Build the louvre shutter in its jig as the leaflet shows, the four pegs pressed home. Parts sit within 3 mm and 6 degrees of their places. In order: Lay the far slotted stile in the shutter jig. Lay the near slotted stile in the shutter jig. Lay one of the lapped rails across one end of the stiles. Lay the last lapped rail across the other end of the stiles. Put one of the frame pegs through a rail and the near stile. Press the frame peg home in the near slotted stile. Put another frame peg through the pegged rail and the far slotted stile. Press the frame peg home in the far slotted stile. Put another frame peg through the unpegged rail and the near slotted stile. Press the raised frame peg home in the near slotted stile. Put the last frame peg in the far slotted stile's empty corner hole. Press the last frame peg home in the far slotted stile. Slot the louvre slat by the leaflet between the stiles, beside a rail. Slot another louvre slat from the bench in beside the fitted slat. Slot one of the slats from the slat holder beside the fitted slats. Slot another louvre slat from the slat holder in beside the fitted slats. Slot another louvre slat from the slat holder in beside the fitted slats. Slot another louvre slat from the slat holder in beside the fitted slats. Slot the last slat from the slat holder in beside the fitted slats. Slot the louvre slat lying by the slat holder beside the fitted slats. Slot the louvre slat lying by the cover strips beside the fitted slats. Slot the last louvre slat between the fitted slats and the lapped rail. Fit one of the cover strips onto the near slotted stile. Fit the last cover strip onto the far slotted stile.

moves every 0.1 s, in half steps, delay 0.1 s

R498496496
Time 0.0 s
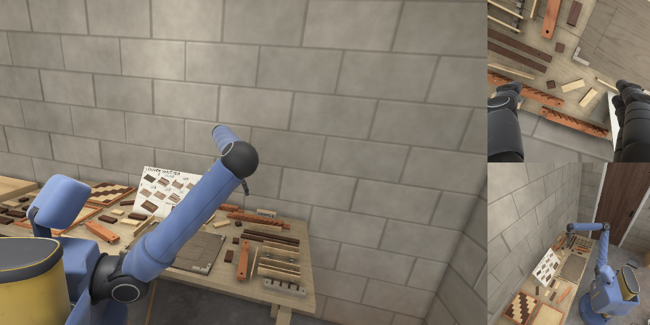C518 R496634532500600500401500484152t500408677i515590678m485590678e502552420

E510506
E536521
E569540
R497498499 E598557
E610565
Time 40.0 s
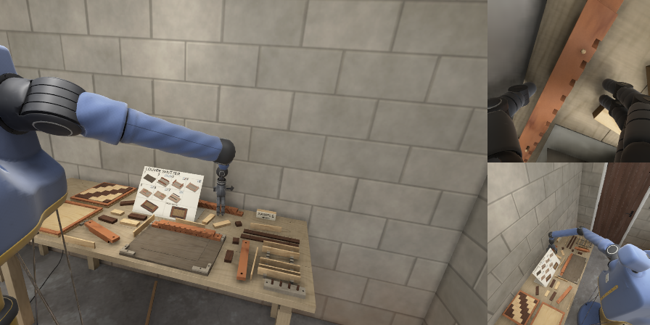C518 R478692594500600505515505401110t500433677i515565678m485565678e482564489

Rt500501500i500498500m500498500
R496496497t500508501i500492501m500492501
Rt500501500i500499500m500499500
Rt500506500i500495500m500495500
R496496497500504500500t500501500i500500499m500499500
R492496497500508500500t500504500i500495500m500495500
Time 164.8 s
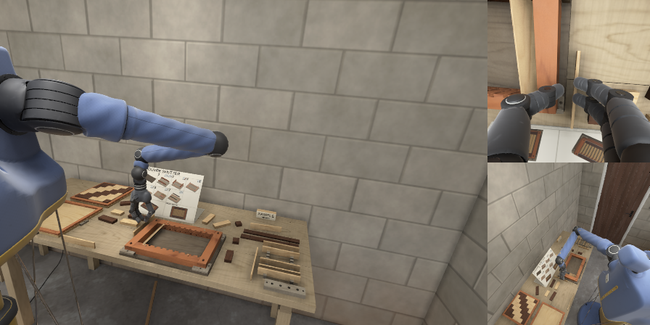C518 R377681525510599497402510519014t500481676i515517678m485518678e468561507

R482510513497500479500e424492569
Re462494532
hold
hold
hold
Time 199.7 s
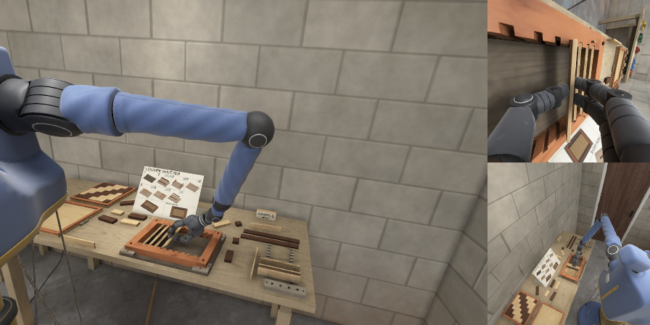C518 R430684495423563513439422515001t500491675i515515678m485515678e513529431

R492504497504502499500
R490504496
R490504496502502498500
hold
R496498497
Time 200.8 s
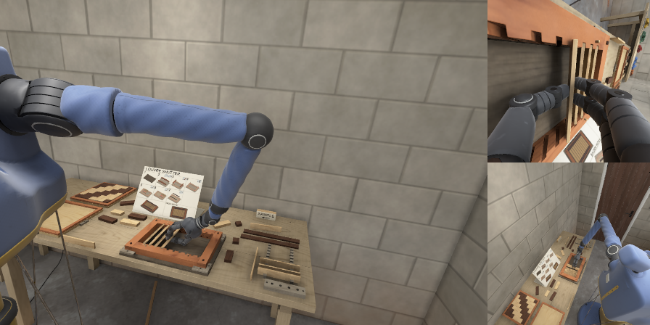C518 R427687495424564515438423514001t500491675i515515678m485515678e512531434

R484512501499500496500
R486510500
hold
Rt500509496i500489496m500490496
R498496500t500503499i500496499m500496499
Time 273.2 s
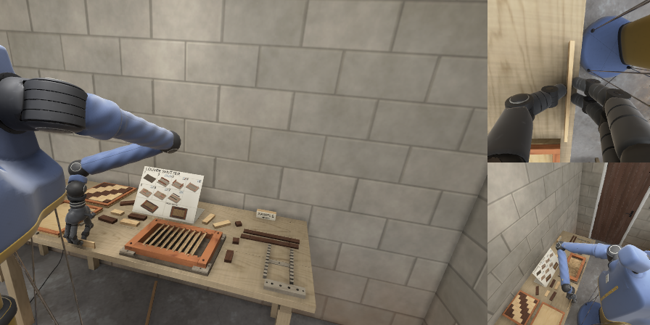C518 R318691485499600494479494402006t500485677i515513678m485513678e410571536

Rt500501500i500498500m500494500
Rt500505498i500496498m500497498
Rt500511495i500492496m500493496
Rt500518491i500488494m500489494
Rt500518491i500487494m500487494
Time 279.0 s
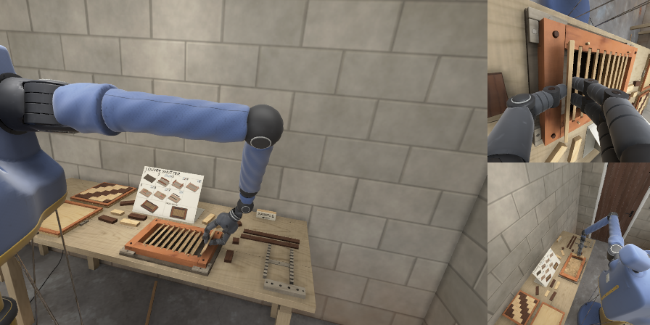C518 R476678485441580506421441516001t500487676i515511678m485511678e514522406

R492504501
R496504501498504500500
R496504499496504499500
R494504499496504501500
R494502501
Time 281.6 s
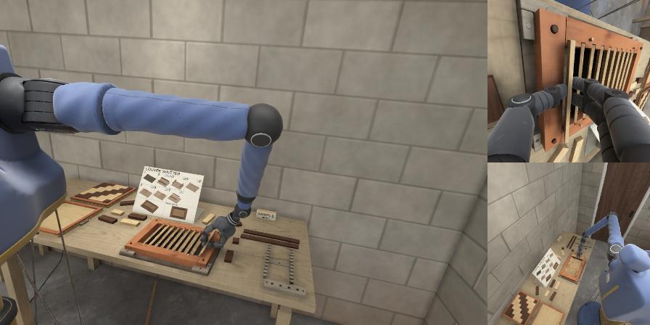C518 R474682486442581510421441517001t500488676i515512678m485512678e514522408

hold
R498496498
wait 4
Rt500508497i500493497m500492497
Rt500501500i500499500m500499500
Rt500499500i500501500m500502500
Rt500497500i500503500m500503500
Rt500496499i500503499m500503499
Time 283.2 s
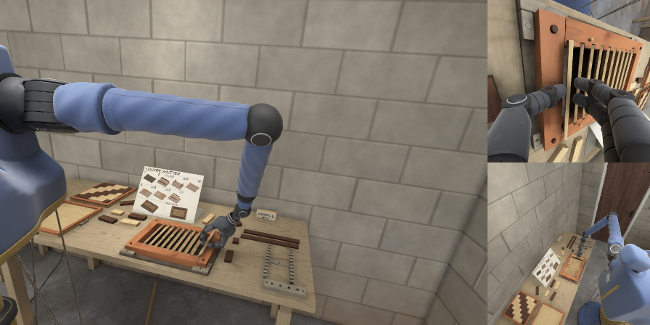C518 R474682486442580510421441517013t500483675i515519678m485519678e514522408

Rt500491503
Rt500491503
Rt500490504
R502494500t500495502m500499500
R508484501498498500500t500502500i500496499m500495498
R507480505497498493500t500509497i500492497m500491497
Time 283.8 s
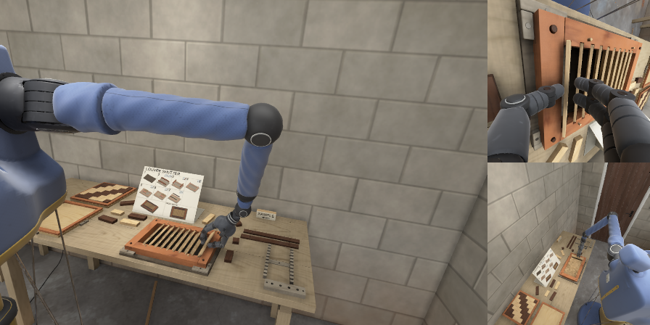C518 R475681486441581509421441517016t500480676i515518678m485518678e514521407

R500482510497500481500t500513495i500490496m500490496
R494484513498502475500t500509497i500493498m500493498
R491488515498502473500t500493504i500506503m500506503
R490494513498500477500t500490505i500508504
R489504508
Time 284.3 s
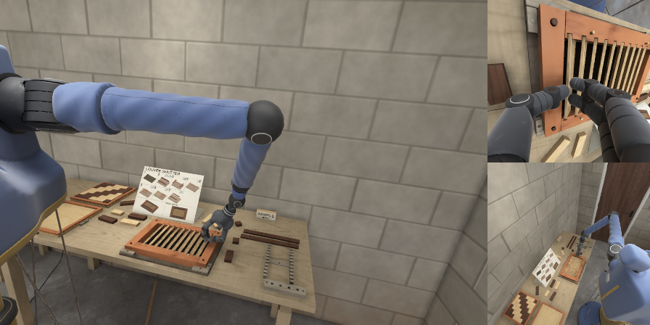C518 R475678490458590508412457519008t500485676i515515677m485514677e514519406

R489510504
R489510502
R488508498
R488506498
R490504498
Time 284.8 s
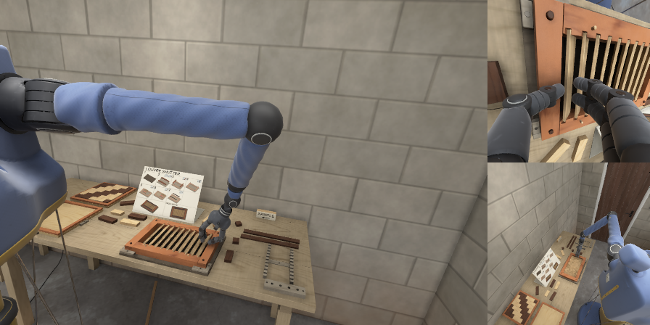C518 R472681490459591507411458519013t500481677i515517678m485517678e514520409

hold
R496498499
Rt500499500
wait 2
R504482499498498498500t500490500i500508500m500508500
R508468499497496493500t500482500i500513500m500514500
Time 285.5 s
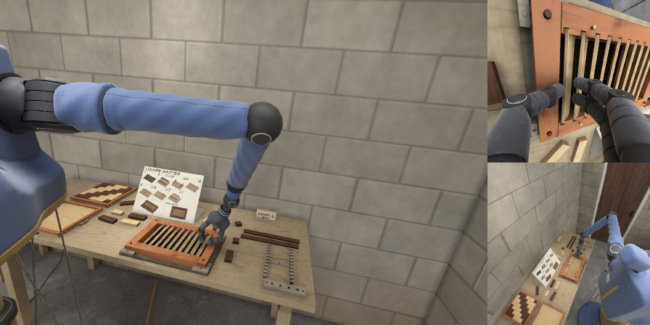C518 R472681491459591507411459519014t500481676i515518678m485517678e514520409

R512462502497492483500t500487500m500512500
R511464506496488475500t500494500e500502502
R514466510495486471500
R518472513495486469500t500501500
R522480516497486467500
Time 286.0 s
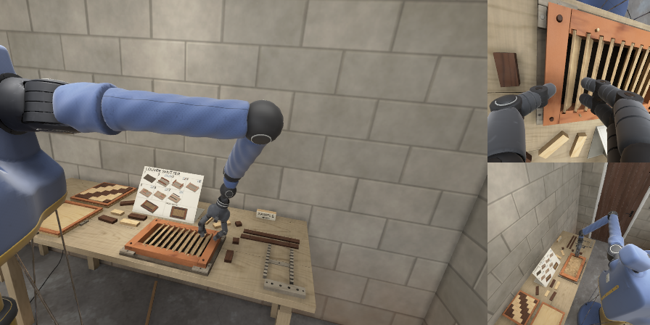C518 R476673492476597502403476511041t500467677i515530678m485530678e514519409

R524488516497486469500
R520494513498488473500
R515498509499492480500
R508498503500496488500
hold
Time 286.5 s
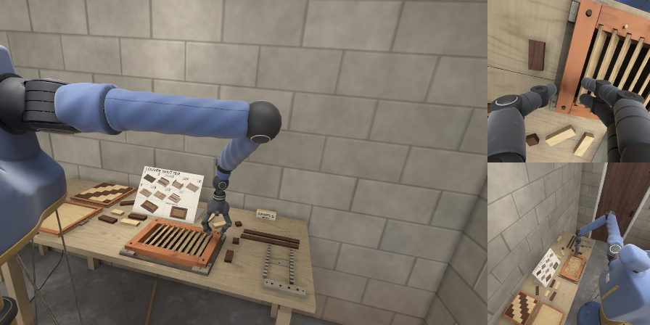C518 R482671496498600499400498502040t500468677i515530678m485530678e514520414

hold
hold
hold
R499498496
hold
R499496496
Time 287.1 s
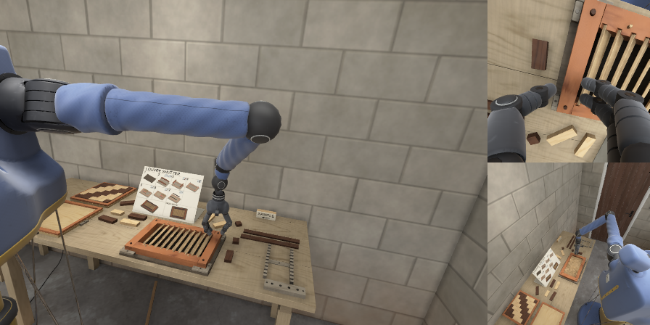C518 R482671496499600499400499501040t500468677i515530678m485530678e514520415

hold
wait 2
Rt500497501i500503501m500503501
Rt500483505i500518504m500517504
Rt500466505i500536504m500536504
Rt500452501i500551500m500551500
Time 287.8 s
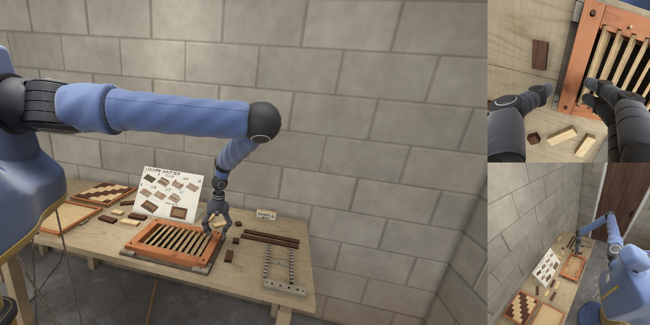C518 R482671496499600499400499501073t500451681i515547682m485547682e514520414

Rt500460497i500539497m500539497
Ri500526495m500527495
Rt500486495
Ri500506498m500506498
hold
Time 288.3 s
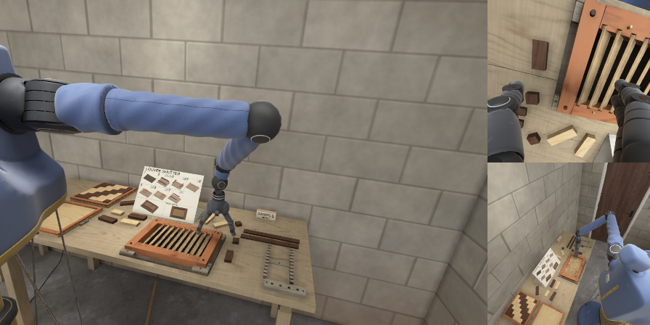C518 R482671496499600499400499501152t500408677i515589679m485590679e514520414

R498482498500496500500t500508500i500492500m500492500
R502454500500490500500t500513501i500488500m500488500
R508424503500486500500t500513500i500489499m500489499e502492466
R512402504500482502500t500509499i500490499m500491499e499490459
R513390508498478502500t500507499i500489499m500490499e501492460
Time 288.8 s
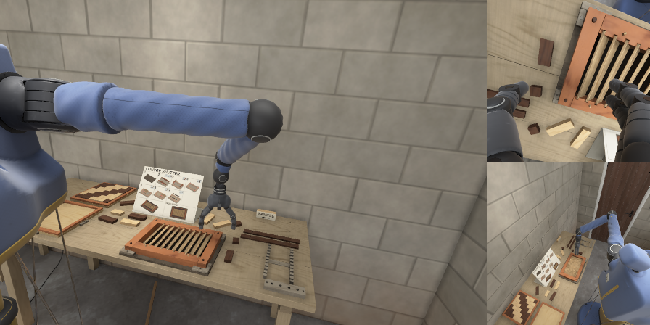C518 R484657497499600500400498492132t500422677i515576678m485576678e514518407

R519392507498476500500t500506500i500488500m500488500
R526390514498478500500t500506500i500488500m500488500
R530394515498478500500t500507500i500487500m500487500
R535394522498478500500t500508500i500487500m500488500e499498494
R543398523498476500500t500508500i500487500m500488500e500500502
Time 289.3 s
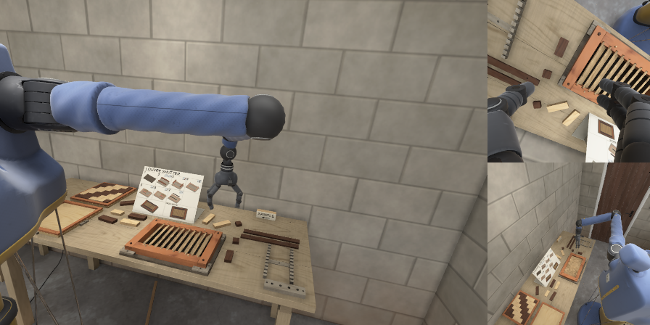C518 R491629501499600499404498471103t500432677i515557678m485558678e514516400

R544410526498478500500t500509500i500495500m500490500
R542428525500482500500t500509500i500495500m500495500e499476518
R539444523500484498500t500509500i500497500m500496500e499466520
R543448523498486498500t500510500e498456524
R552452529500484498500t500499500i500498500m500497500e497460530
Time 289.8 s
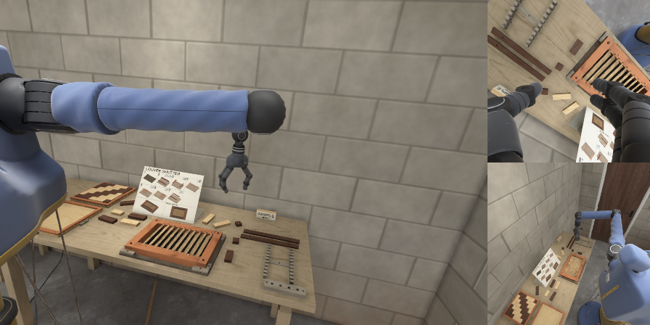C518 R503611508499600499411498455080t500446677i515549678m485549678e513510402

R560458532500482498500t500508499i500491499m500491499e497462532
R571464538500482500500t500503500i500498500m500498500e497470542
R582482546500480500500t500512499i500493500m500494500e499490555
R589502549500478498500t500501501i500504501m500504501e500508561
R591522549503476496500t500499500
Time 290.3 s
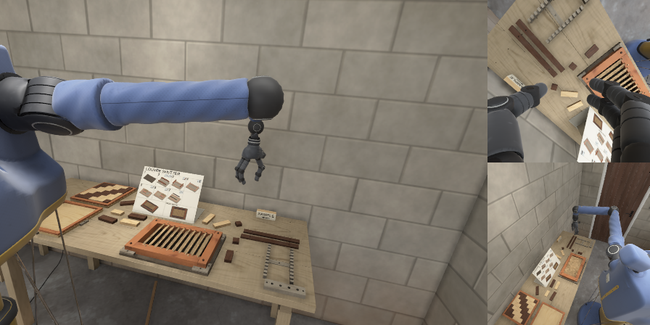C518 R524606519498600498420497440066t500455676i515543678m485543678e513505414

R584542546503476496500
R578556541503476496500
R569570536501478496500
R562580532501478496500
R552590529503476496500
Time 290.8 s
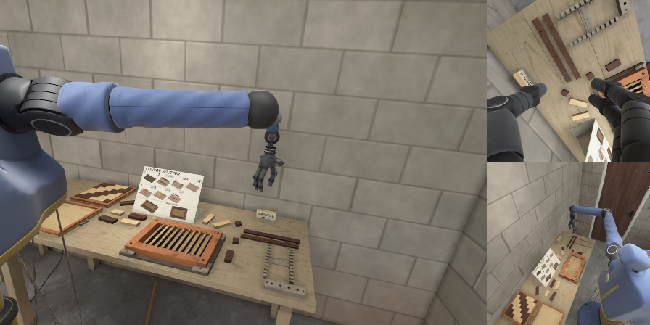C518 R544622530498600498435497424074t500451676i515547678m485547678e513515430

R545594524503476496500
R539598521503478496500
R534600518503478496500
R530602515502478498500
R526604512502478498500
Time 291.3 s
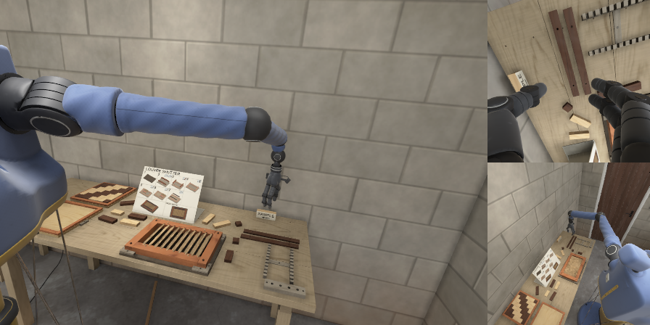C518 R555649536498600499452498412074t500451676i515547678m485547678e510529443

R520606511503478496500
R517606509503476496500
R513606508503476496500
R511606506503478496500
R508594503501480496500e462574561
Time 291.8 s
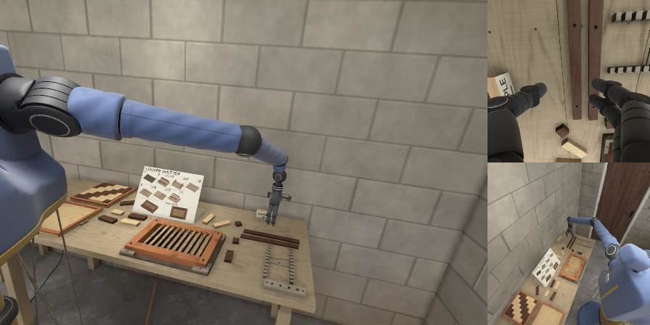C518 R560678539498600499472499404074t500451676i515547678m485547678e504547456

R504574503500484498500e462562559
R500542502502490498500e473546542
R498514500
hold
R495496495500500498500
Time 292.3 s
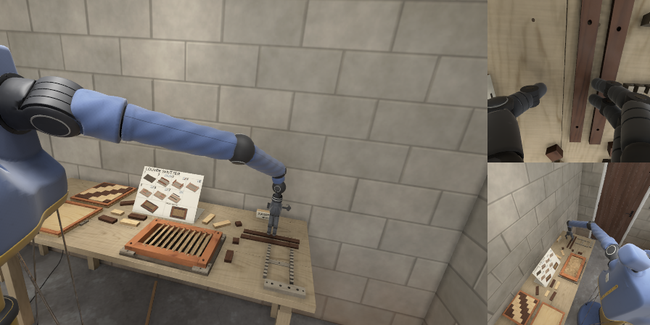C518 R561689540499600500480499402074t500451676i515547678m485547678e501553462

hold
hold
hold
R496500497
R497504495
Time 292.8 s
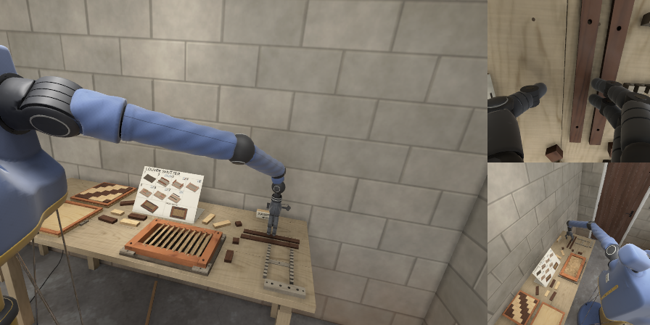C518 R561689540500600499480499402074t500451676i515547678m485547678e501553462

R497506495
R497506495
R496508497
R497508495
R499508496
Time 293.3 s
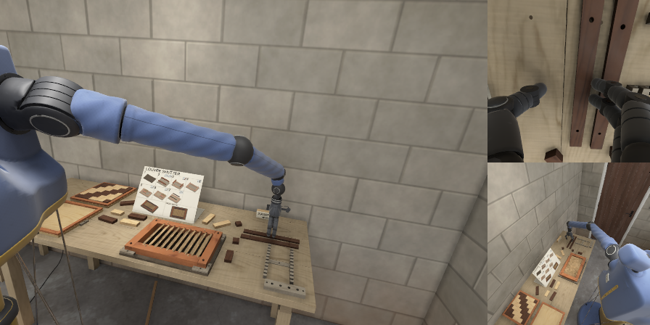C518 R561693540499600499480499402074t500451676i515547678m485547678e499556463

R499506496
R495506495
R495506495
R497506495
R495494495
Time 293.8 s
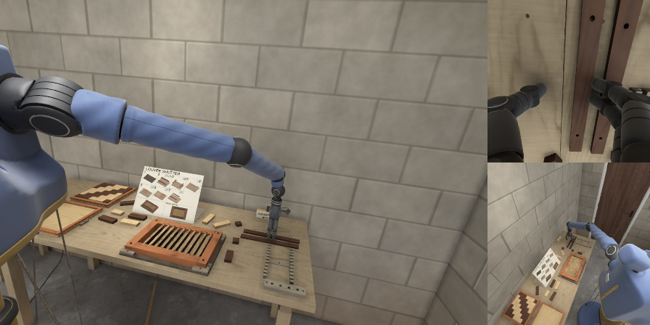C518 R562695540499600499480499402074t500451676i515548678m485548678e498558465

hold
R497490493
hold
hold
hold
R498496502
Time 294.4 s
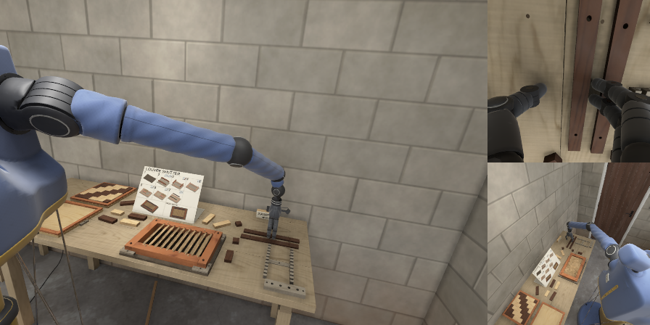C518 R562694540500600499480499402074t500451676i515548678m485547678e499557464

R497496506
R498496510
R500496510
R498496512
R496496512
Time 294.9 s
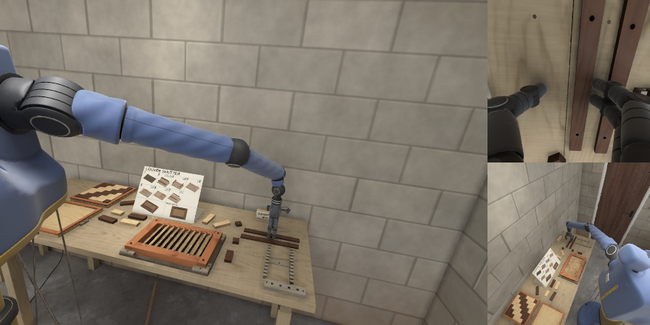C518 R562694543499600499480499402074t500451676i515548678m485548678e496560469

R498496512
R499496508
R495496503
R494496499m500500499
hold
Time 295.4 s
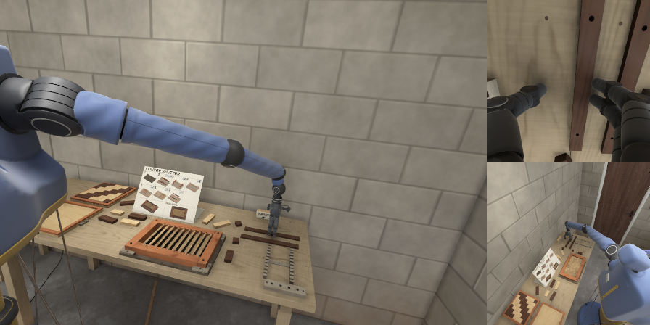C518 R563694547499600499480499402074t500451676i515548678m485548678e491563477

hold
hold
hold
Rm500500501
R491492490t500505494i500496495m500494494
R492474489498500500500t500510489i500488484m500487483
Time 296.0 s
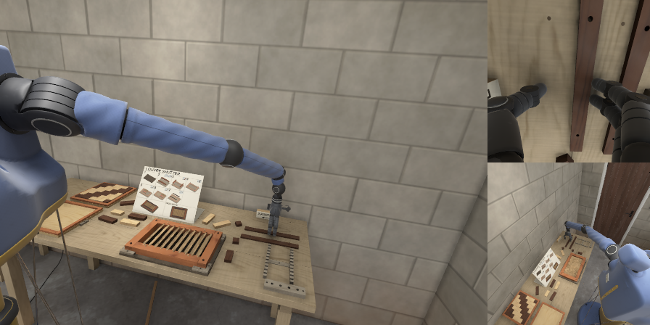C518 R563694547500600499480499402072t500452675i515547677m485546677e491562477

R492450487t500512483i500488482m500488483
R493426481498500502500t500511488i500489488m500490489
R496424473495500503500i500497495m500497496
R499478469493498503500t500504498i500497499m500497499
R497544471t500503499i500497500m500497500
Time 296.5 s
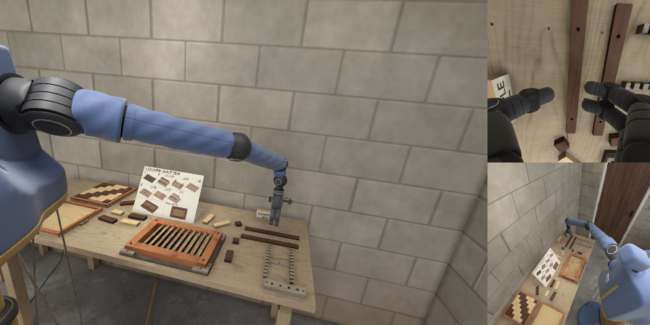C518 R564681543499600496480496402042t500468659i515532660m485531660e497553470

R493570481496500501500t500498506i500495499m500495499
R494554487496500501500t500494504i500498500m500498500e419574598
R491522494t500501499e434552578
hold
R490490486
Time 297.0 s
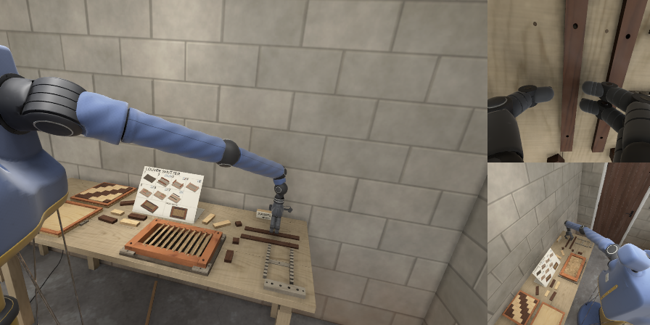C518 R565693542498600494481493402038t500468660i515529660m485528660e486564483

hold
hold
hold
R486496490
R486498490
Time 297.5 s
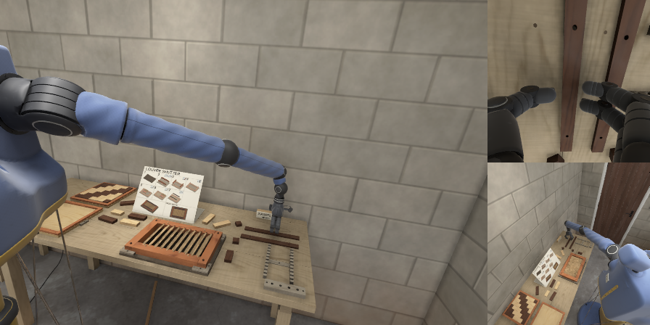C518 R565693542498600493481493402037t500469659i515529660m485528660e486565483

R486502488e488514510
R484504487500500498500
R486504488
R488506488e476524522
R487508492e469528531
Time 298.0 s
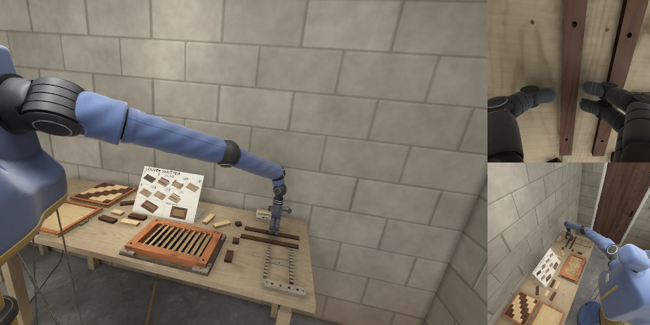C518 R564696542498600493481493402037t500469659i515529660m485528660e487565482

R489506490e471528528
R487506490e469532527
R487504490e471530526
R490504488e476526520
R487504490e481522515
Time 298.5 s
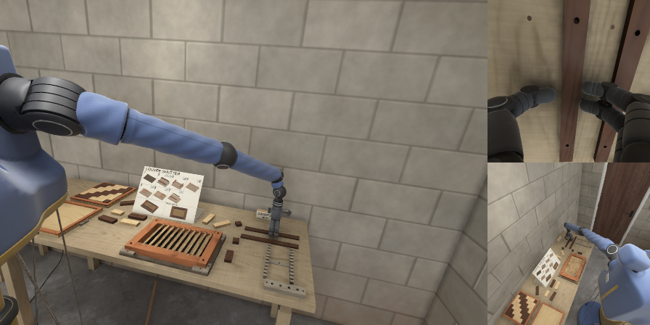C518 R564699542498600493481493402037t500469659i515529660m485528660e483568485

R489504490e484520512
R490490488e491510507
Re491510507
R488492488
hold
